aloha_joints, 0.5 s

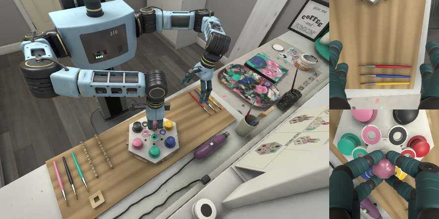R joints 106 9 -102 73 -72 86 89, 506 3 145, 0 0 -100, -89 46 0, 2, tips 20 -8 130, 19 10 130, -19 8 130, -19 -9 130. L joints 97 60 -83 101 105 -94 43, 474 236 181, 0 -21 -98, -100 0 0, 112, tips 19 64 131, 19 -65 131, -19 -64 131, -19 64 131. Torso joints 580. Base. Camera 789 -194 720, -44 38 -81, 57 82 7
[1.690, 1.042, -1.444, 1.759, 1.830, -1.639, 0.751, 1.00, 0.019, 0.064, 0.131, 0.019, -0.065, 0.131, -0.019, -0.064, 0.131, -0.019, 0.064, 0.131, 1.855, 0.161, -1.779, 1.280, -1.255, 1.502, 1.555, 0.02, 0.020, -0.008, 0.130, 0.019, 0.010, 0.130, -0.019, 0.008, 0.130, -0.019, -0.009, 0.130, 0.580, 0.000, 0.000, 0.000]

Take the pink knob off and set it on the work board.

[1.690, 1.043, -1.444, 1.760, 1.830, -1.638, 0.751, 1.00, 0.019, 0.064, 0.131, 0.019, -0.065, 0.131, -0.019, -0.065, 0.132, -0.019, 0.064, 0.131, 1.792, 0.171, -1.686, 1.283, -1.343, 1.559, 0.274, 0.00, 0.019, 0.003, 0.125, 0.019, -0.008, 0.121, -0.019, -0.010, 0.121, -0.019, 0.010, 0.120, 0.580, 0.000, 0.000, 0.000]
